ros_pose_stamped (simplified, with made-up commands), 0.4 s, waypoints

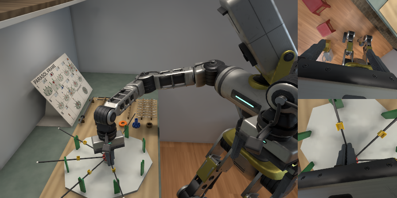R 531 -178 81, 1 10 -99, 100 -7 0, 2. L 282 199 322, 0 0 -100, 0 -100 0, 110. Base. Camera 650 372 701, -38 -77 -52, -90 43 3
right_pose: {position: {x: 0.5313, y: -0.1779, z: 0.0810}, orientation: {x: -0.729, y: -0.682, z: -0.038, w: 0.036}}
right_gripper: {position: 0.0023}
left_pose: {position: {x: 0.2821, y: 0.1986, z: 0.3217}, orientation: {x: 1.000, y: 0.001, z: 0.000, w: 0.000}}
left_gripper: {position: 0.1100}
base: {forward: 0.0000, left: 0.0000, turn_left: 0.000}

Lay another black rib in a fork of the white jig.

right_pose: {position: {x: 0.5320, y: -0.1805, z: 0.0629}, orientation: {x: -0.729, y: -0.682, z: -0.038, w: 0.037}}
right_gripper: {position: 0.0003}
